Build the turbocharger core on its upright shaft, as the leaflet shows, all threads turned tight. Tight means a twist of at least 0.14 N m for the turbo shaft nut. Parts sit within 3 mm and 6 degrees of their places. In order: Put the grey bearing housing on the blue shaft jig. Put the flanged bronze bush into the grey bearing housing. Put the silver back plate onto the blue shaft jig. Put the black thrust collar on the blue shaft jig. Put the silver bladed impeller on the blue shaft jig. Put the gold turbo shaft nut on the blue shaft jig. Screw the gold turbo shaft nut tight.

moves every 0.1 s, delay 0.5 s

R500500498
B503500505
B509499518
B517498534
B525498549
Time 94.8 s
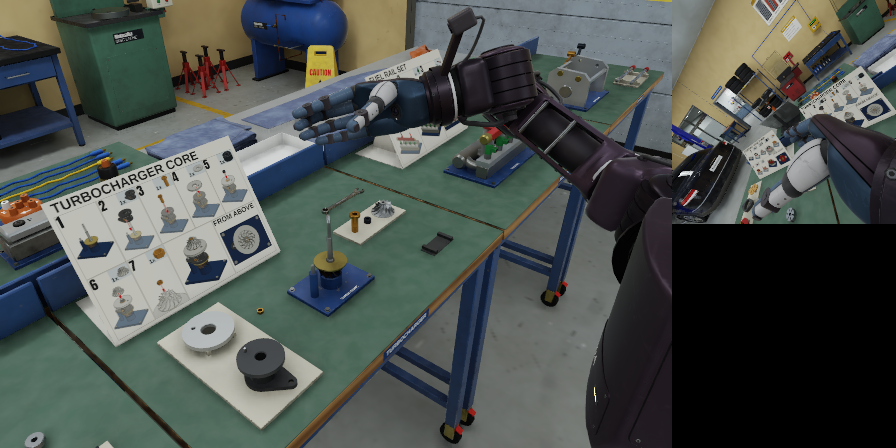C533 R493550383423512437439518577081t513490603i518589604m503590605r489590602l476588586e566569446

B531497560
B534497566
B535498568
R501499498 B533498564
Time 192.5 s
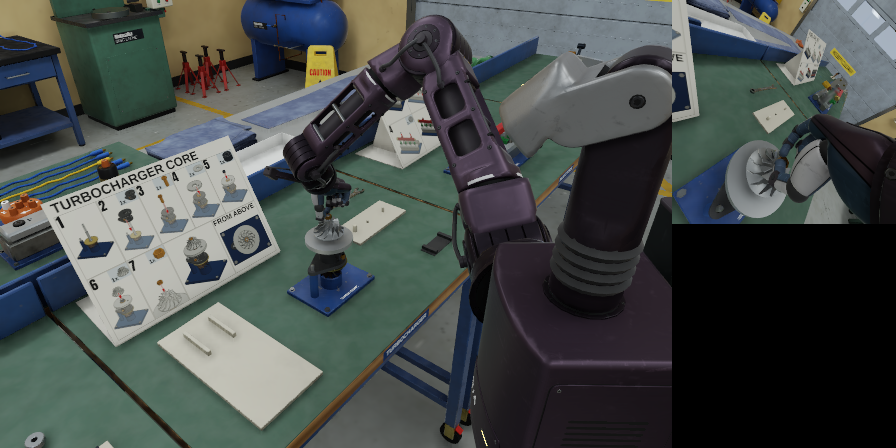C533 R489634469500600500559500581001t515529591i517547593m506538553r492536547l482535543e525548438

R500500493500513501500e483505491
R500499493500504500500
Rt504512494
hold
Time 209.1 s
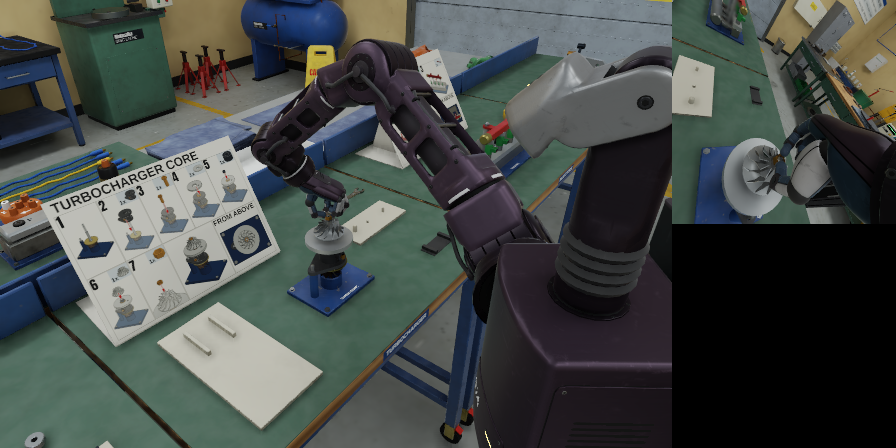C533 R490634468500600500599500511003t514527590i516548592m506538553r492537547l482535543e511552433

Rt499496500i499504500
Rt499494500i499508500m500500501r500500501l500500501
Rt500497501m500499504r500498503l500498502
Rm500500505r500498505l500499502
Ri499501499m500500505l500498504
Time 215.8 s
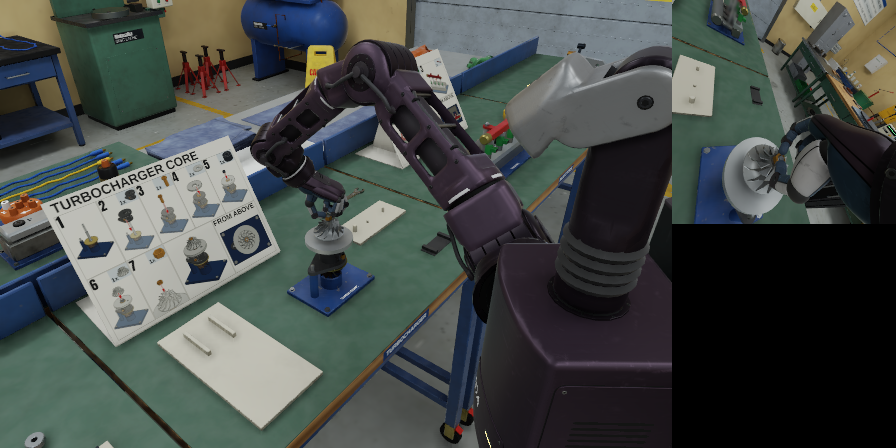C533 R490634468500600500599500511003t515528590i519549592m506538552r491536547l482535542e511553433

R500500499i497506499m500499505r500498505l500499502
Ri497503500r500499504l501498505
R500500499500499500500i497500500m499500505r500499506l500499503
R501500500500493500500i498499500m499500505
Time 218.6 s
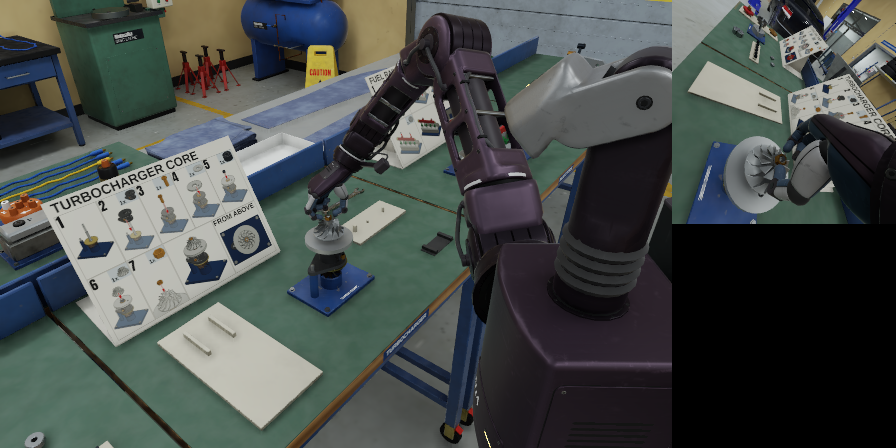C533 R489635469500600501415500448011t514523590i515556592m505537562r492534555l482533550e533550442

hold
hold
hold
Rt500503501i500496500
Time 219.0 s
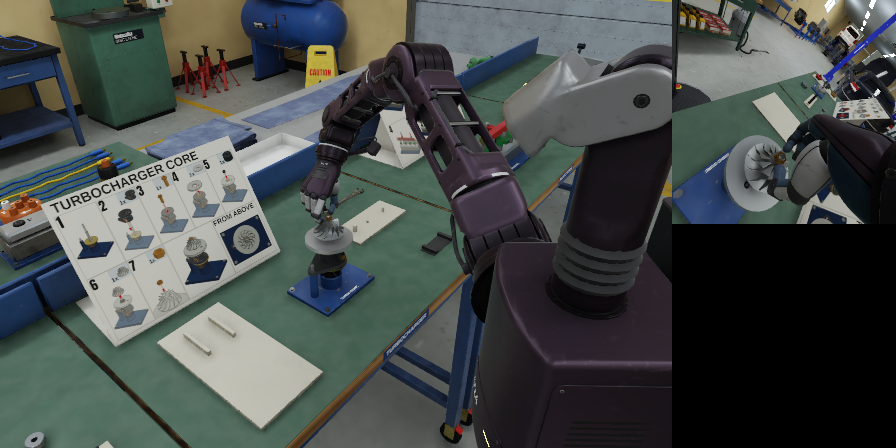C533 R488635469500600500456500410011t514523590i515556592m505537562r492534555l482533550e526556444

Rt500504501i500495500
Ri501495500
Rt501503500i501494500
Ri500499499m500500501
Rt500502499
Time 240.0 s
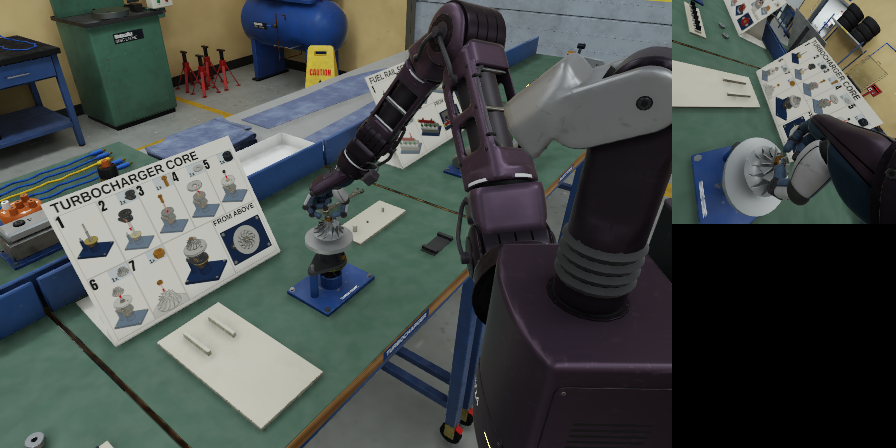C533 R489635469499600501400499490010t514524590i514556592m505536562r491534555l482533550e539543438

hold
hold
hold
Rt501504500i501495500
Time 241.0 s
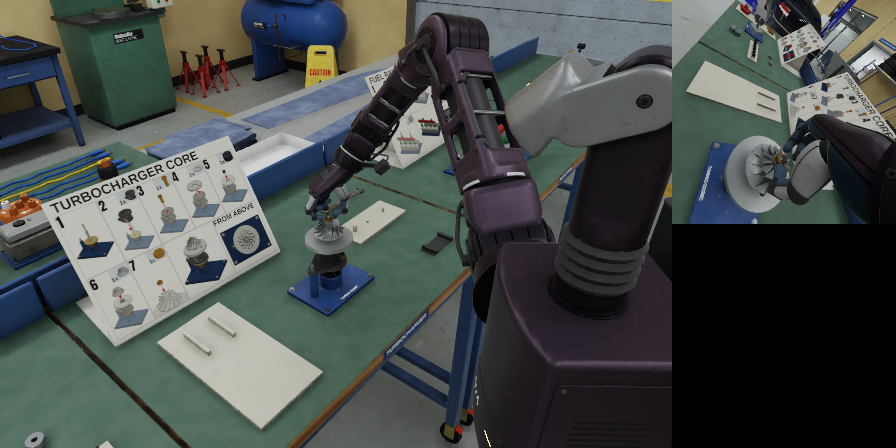C533 R489635469500600500405500468008t515525590i515554592m505536562r491534555l482533550e537546439

Ri501495496m500500498r500500498l500500498
R500500499500503500500t501506498i502493497
R500500499500517500500i502492496m500500498r500500498
R500499499500532501500t501506498m500500498r500500498l501501498
R501500499500545501500t501508497i500491495m500500498
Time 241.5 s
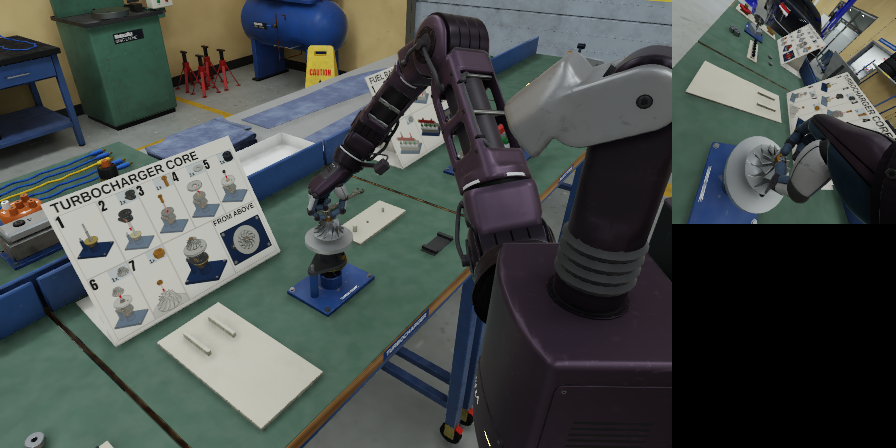C533 R489635469500600500405500468004t514526590i515550592m505536562r491534555l482533550e537546439

R501500499500552500500m500500498r500501498
R502501498499552499500t503510496l500500499e546512511
R502501496499549499500e545526520
R501501496499550500500t504512495i502490495m500501498r500501498l500500499e522527520
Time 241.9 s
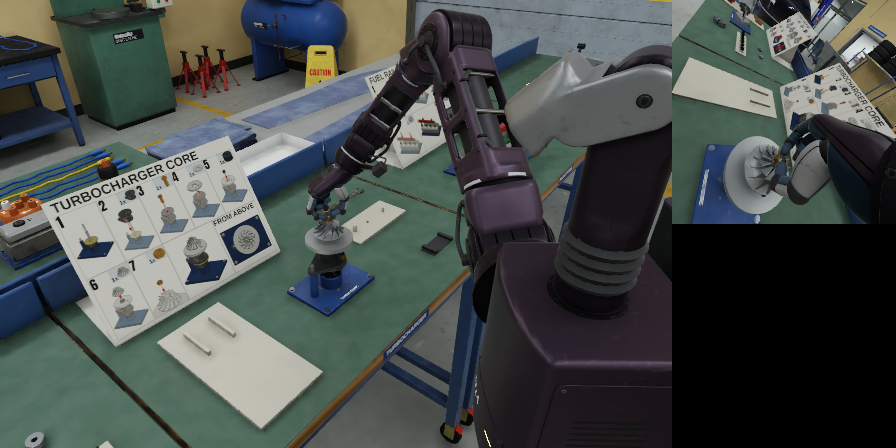C533 R489635469499600500400499492004t513527590i517549592m505536559r491534553l482533548e540543438

R500501496501553500500e495519516
R499501496501550500500t504511494i503487493e479513511
R498501496500543500500e474510508
R497501496500528500500t505512493i503487492m500500499r500500499l500501499
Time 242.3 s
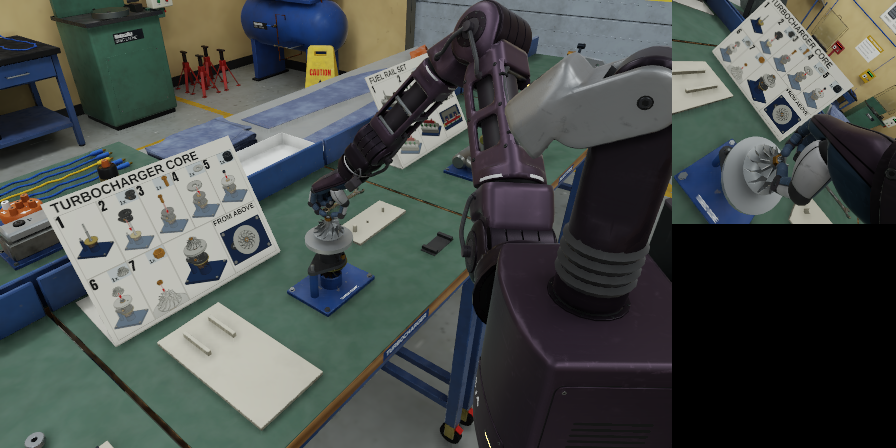C533 R490635469500600499421500562002t513528590i515549591m505536557r492535551l482534546e556546441

R497501496500512500500
Rt507514492i503487492m500500499
R496501497
Ri503487493m500500499r500500499l500500499
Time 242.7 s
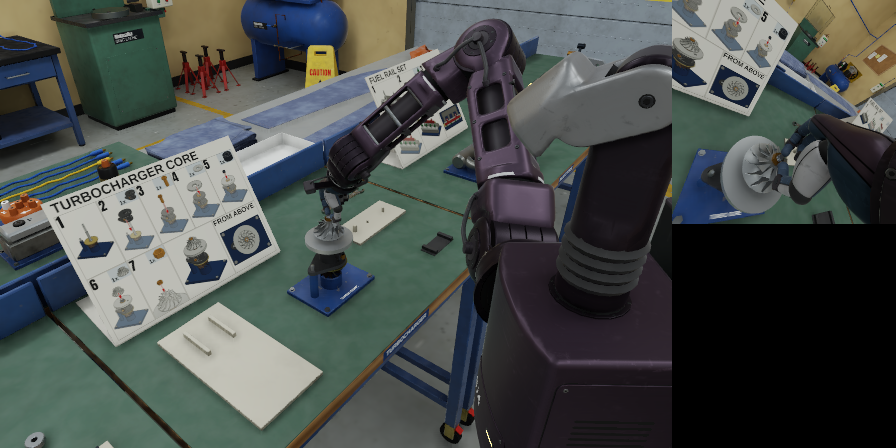C533 R491635469500600500481500598002t512528590i515548591m505537556r492535550l482534545e551552445

Rt503506497i501494497
Rt500499500i500501500m500500501r500500501l500500501
Rt500497500i500503500m500500501r500500501l500500501
R496501497t500495500i499505500
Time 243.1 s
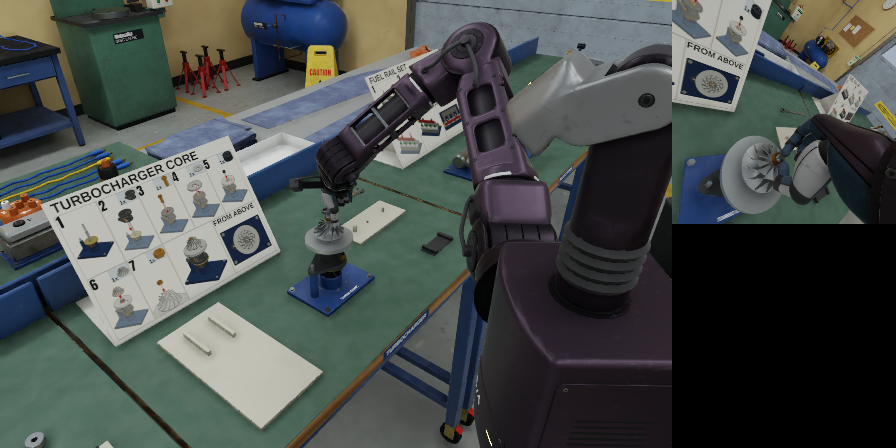C533 R491635469500600500492500600002t511529590i515548591m505537555r492535549l482535544e548552446

Rt501495500i499506500m500500503r500500502l500500501
Rt502496500i499506500m500499505r500500503l500500502
Rt503498501m500500505l501498503
Ri500501501m500500504l501499503
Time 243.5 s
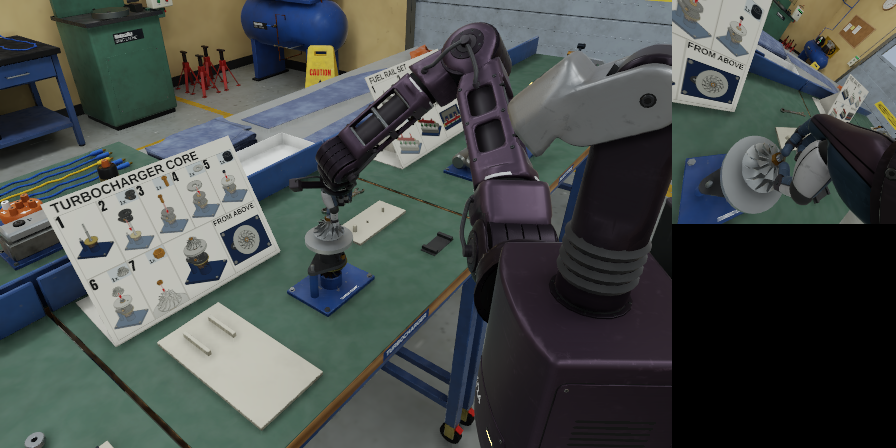C533 R490635469500600500491500600003t511528590i515550591m505537555r492535549l481535545e548552446

Rm500500503r500500502
Rt501500500i500499500
Rl500500501
Rr500500501l500500501
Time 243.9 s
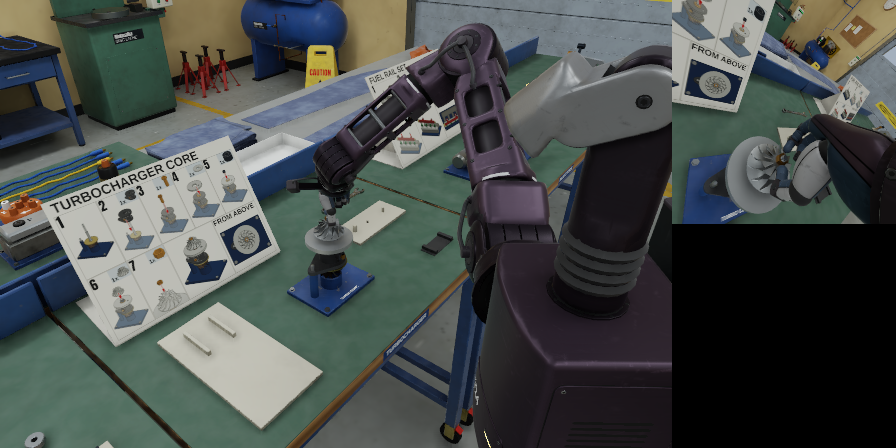C533 R490635469500600500491500600011t513523590i514556591m505536559r492535552l481534546e548552446

Rr500499502l500499502
Rl500500501
Rr500499501l500500501
R500500499500495500500
R500500499500487500500
R500500499500480500500
R500499500500476500500
R500499500500466500500
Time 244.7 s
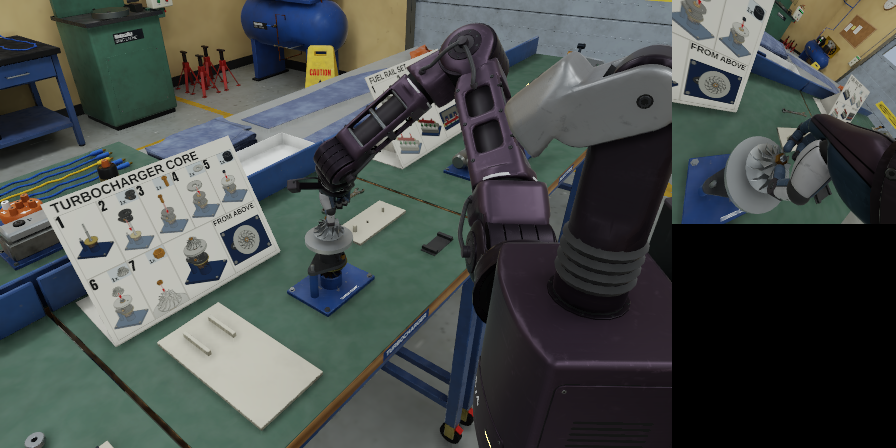C533 R490635469500600500491500600011t514523590i514556591m505536562r492534555l482533550e548552446

R500500500500454500500e518491492
R500500499501455500500
R499498500501465501500
R499499499500480501500
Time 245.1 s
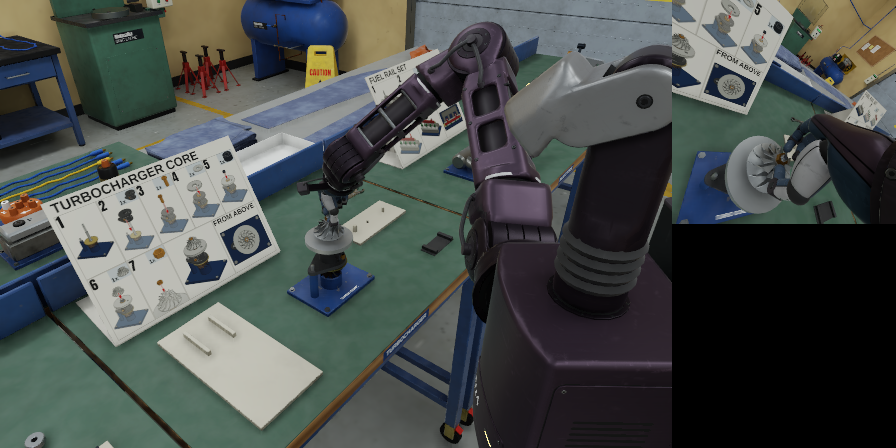C533 R490635469500600500465500594011t514523590i514556591m505536562r492534555l482533550e553552445

hold
R499500499500499500500
hold
hold
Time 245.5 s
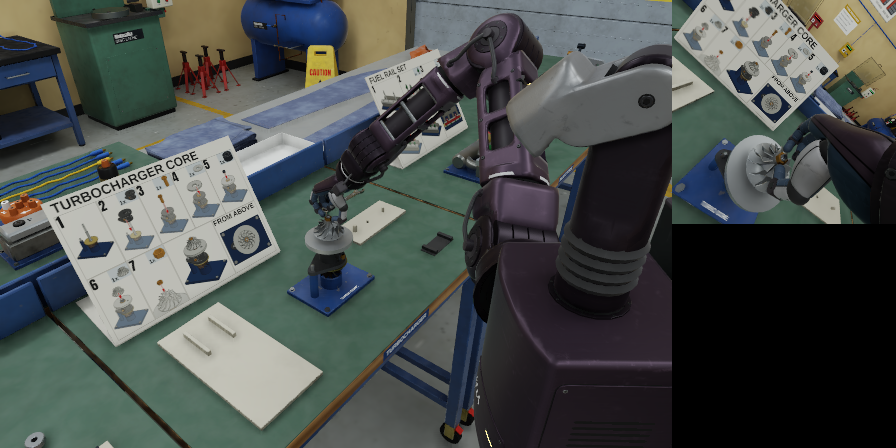C533 R490635469500600500418500557011t514523590i514556591m505536562r492534555l482533550e557547441

Rt500502500i500498500
Rt500505500i500495500
hold
Ri500495500
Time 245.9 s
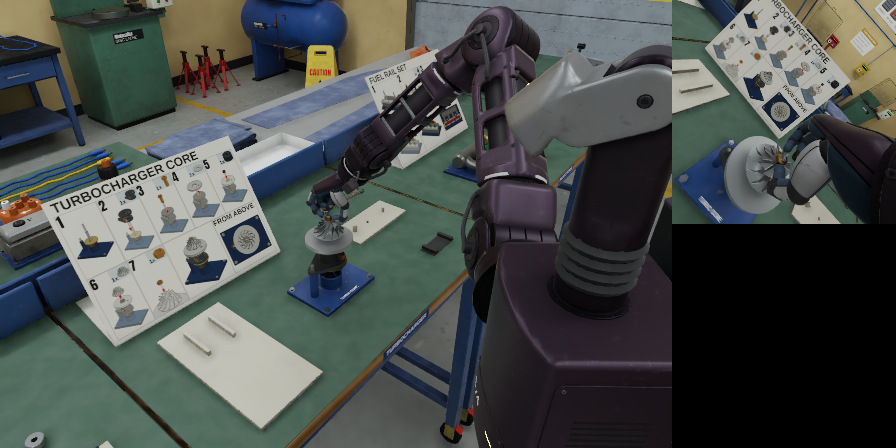C533 R489635469500600500415499552011t514523590i514556591m505536562r492534555l482533550e555546441

Ri500495500
Rt500496500i501495500
Rt500498499i500499499
Rt501506496i502493495m500500499r500500499l501500498
Rt502514493i503488491m500500497r500500497
Rt502516492i503485490
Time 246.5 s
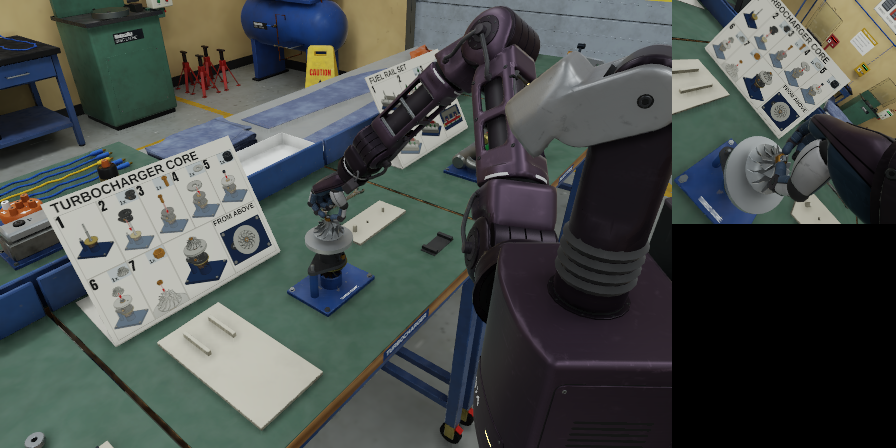C533 R489635469499600500415499552004t514527591i515551592m505536562r492534555l482533550e556546441

Rm500500497l500500498
R501499499500506500500t502516492i503484490m500500497r500500498l500500498
R501500498500514500500r500500498
R501500498500529500500m500500497r500500498l500500498e509516511
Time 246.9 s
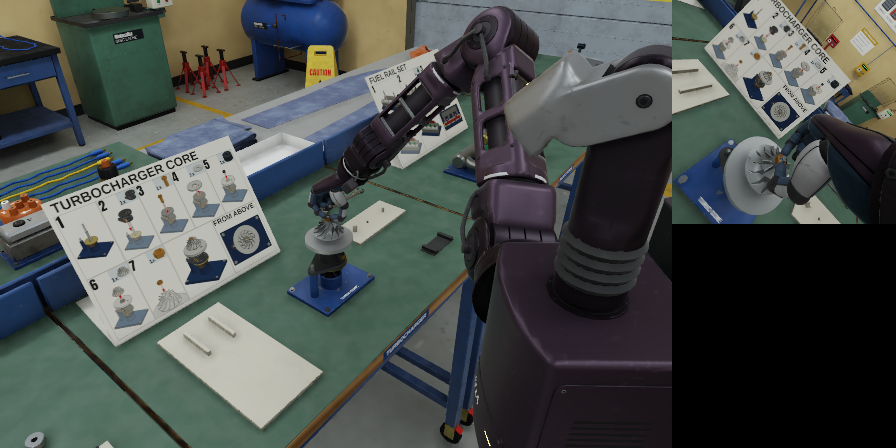C533 R489635469500600500415500552003t515527589i516549591m505536562r492534555l482533549e555546441

R501500498500545500500
R501500498500544500500i503483488m500500497r500500498l500501498
R501501498500532500500
R501501498500517500500
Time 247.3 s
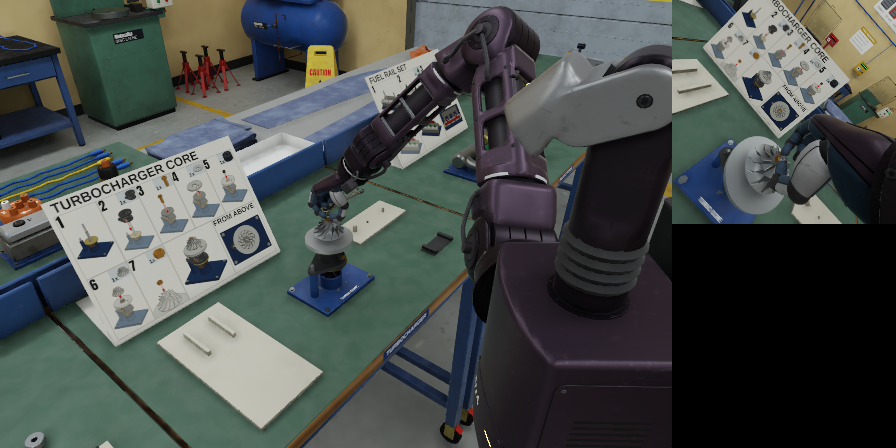C533 R489635469500600500418500557003t514528590i516549592m506537558r492534552l482533547e558548442

Rt507516491i503483488m500501499r500501498l500501498
R503501499500502500500
hold
Rt507515492i502485490
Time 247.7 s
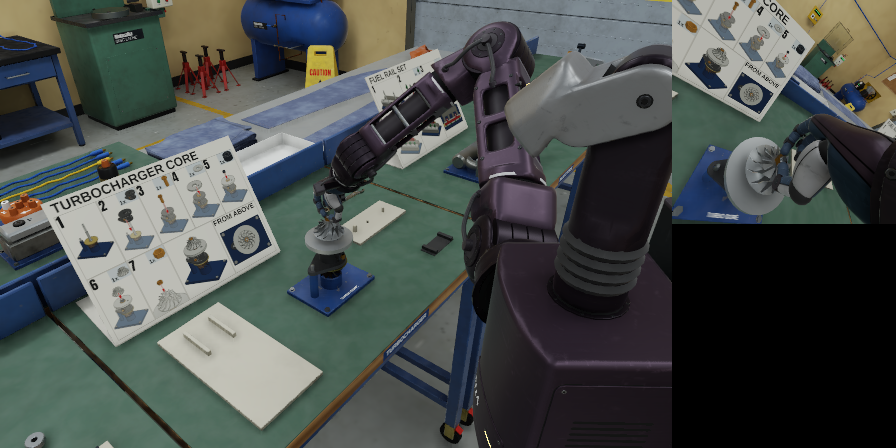C533 R489635469499600500460500592003t511528590i516550592m506537555r492534550l482534545e555553446

Rt503507497i500492496
Rt500499500i499500500
Rt500497500i500503500
Rt499495501i500505500
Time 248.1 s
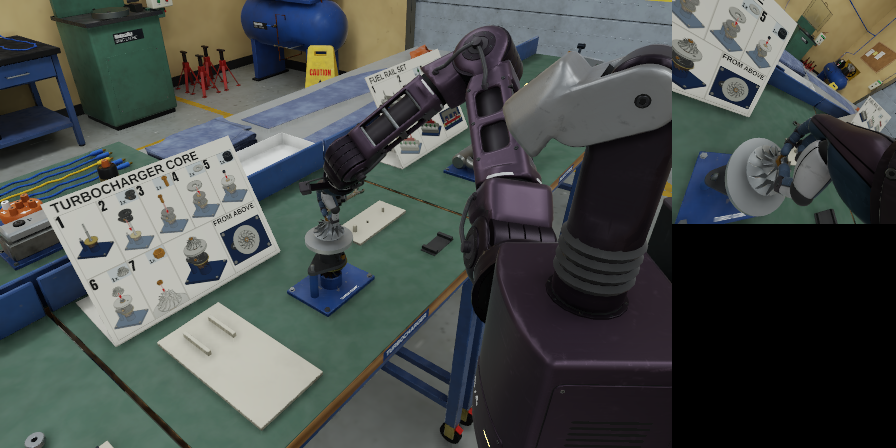C533 R489635469499600500470499595003t510528590i516549592m506538553r492535547l482535543e554554446

R501500498t501494501i500507500m500499503r500499503l500499503
Rt503497500i499505499m500500505
Ri499502500m500500505l500498505
Rt503501500i499500500m500500505r500500505
Rm500500504l500500502
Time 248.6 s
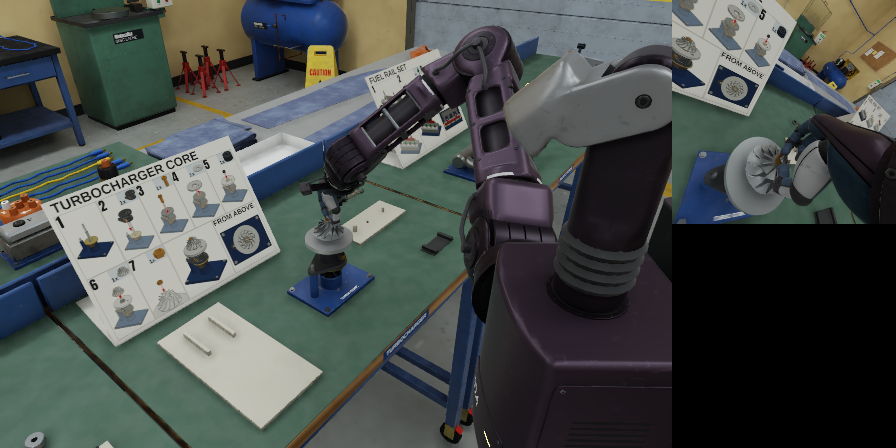C533 R490636469499600500470500595007t510525590i516552592m506538553r492535547l482535543e554554446

Rm500499503l500500501
Rm500500502l501500501
Rr500500501l501499502
Rt500498500i500502500
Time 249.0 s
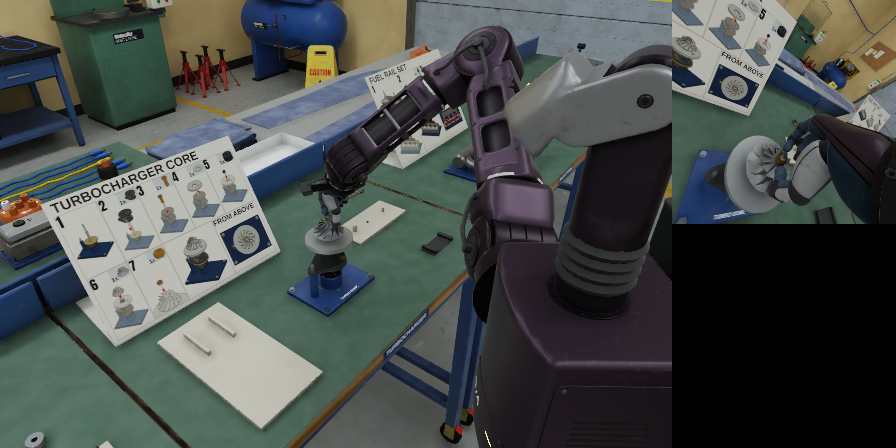C533 R490636469499600500470500595012t513522590i515556592m506537559r492534551l482533547e554554446

R500495499t499488501i498511499l500500501
R500488499t499488500
R500480497t499491500
R501473494
R503471489i500501500
R504471485
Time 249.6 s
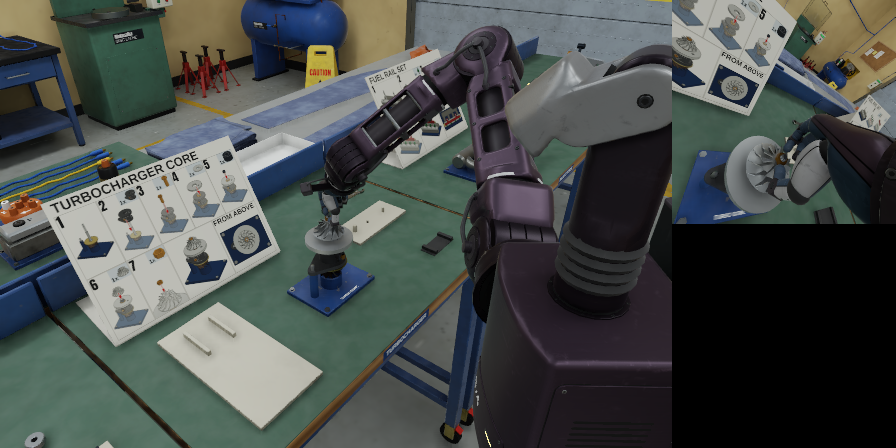C533 R490635469500600500470500595012t514522590i514557592m506537562r492534555l482532550e554553446

R504476485e513494493
R503482487e513500497
R502490492
hold
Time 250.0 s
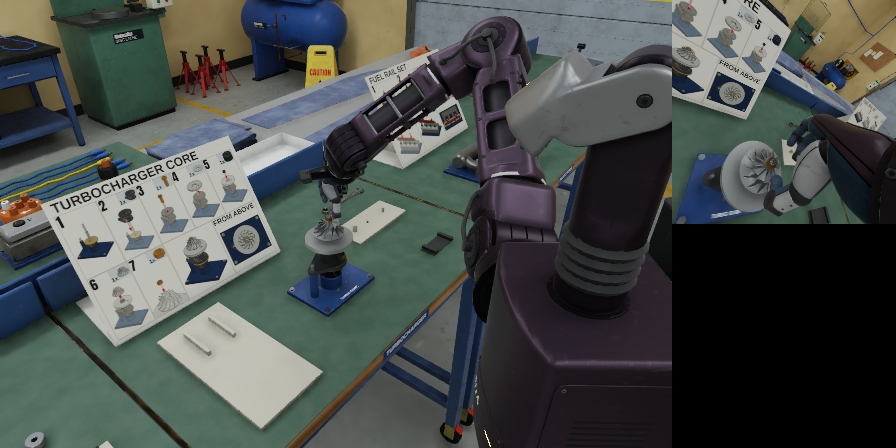C533 R490626467499600500470499595028t513512591i513567591m506537562r492534555l482533550e557547441

hold
hold
hold
hold
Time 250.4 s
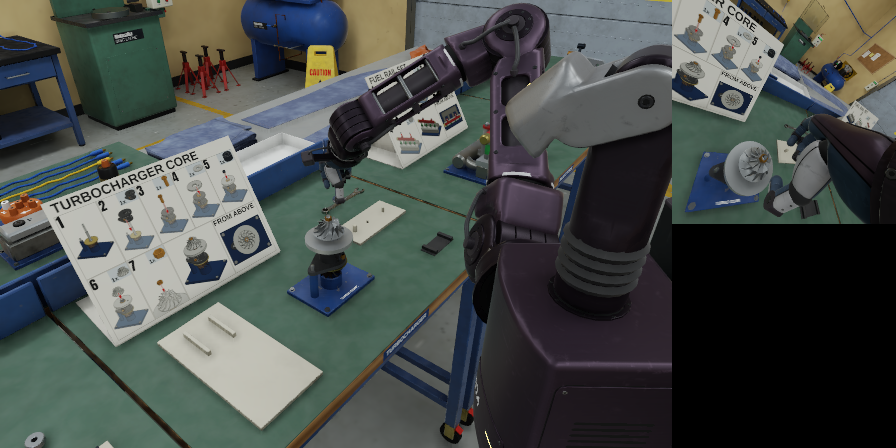C533 R492617462499600500470499595028t513512591i513567591m506537562r492534555l482533550e562545439

hold
hold
hold
hold
